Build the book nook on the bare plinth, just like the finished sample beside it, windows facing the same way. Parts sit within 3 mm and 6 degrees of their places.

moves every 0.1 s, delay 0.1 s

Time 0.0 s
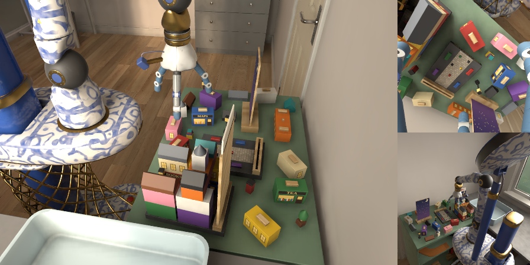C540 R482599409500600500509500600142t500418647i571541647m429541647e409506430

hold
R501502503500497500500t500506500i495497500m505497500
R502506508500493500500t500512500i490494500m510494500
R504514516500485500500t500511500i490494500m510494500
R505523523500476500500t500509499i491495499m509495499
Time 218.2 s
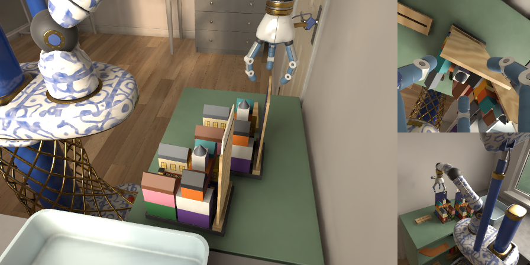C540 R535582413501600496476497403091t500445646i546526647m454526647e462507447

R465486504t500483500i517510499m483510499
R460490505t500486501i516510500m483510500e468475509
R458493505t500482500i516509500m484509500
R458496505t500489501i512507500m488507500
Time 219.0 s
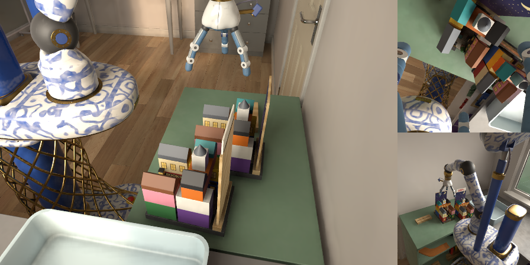C540 R503579418501600497476497403142t500418647i571541647m429541647e431487448

R468508504
R479509502
R489508501
R496505500
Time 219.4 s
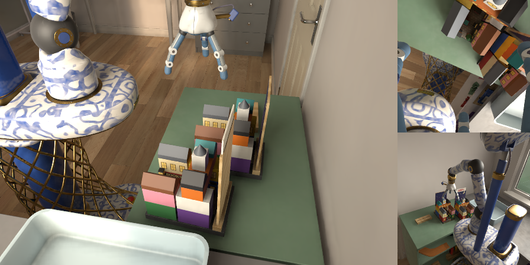C540 R493583419501600497476497403142t500418647i571541647m429541647e423484444

hold
R500500500
hold
hold
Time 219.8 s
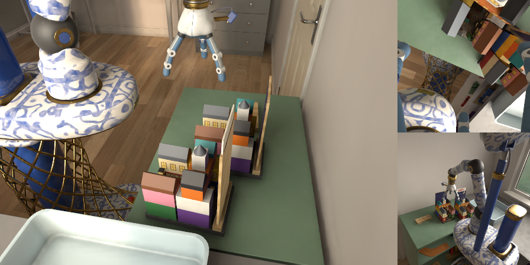C540 R493583419500600496476497403142t500418647i571541647m429541647e424484445

hold
hold
hold
hold
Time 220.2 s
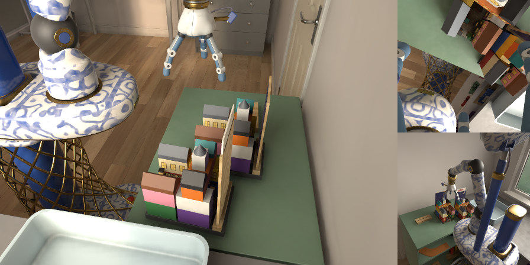C540 R493583419500600496476497403142t500418647i571541647m429541647e424484445

done
